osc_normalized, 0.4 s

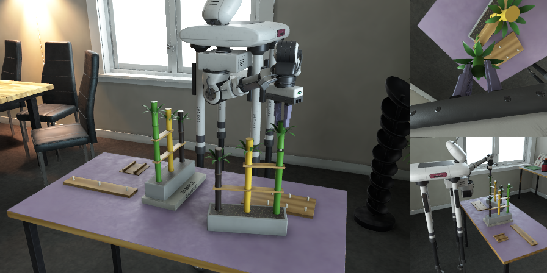R 646 421 401, 1 1 -100, -35 -94 -1, 23. Base. Camera 1730 694 761, -84 -43 -35, -45 89 -1

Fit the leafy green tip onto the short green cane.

[0.008, 0.006, -0.081, -0.007, 0.006, 0.001, 1.00, 0.000, 0.000, 0.000]
